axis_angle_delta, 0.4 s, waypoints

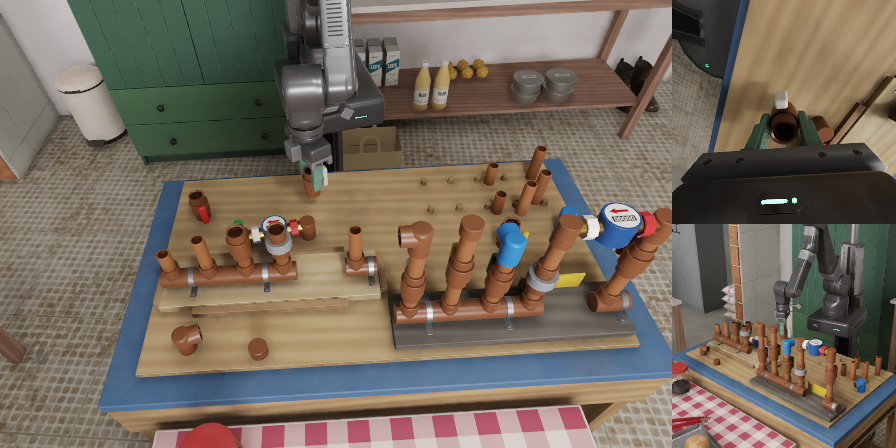R 427 -129 95, 0 0 -100, 95 30 0, 39. Base. Camera 1144 -236 763, -65 14 -75, 25 97 -3

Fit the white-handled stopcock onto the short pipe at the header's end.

position: 3.7 -15.2 5.0; rotation: -0.01 0.01 1.00 26.9; gripper: 2.9
base: 0.0 0.0 0.0
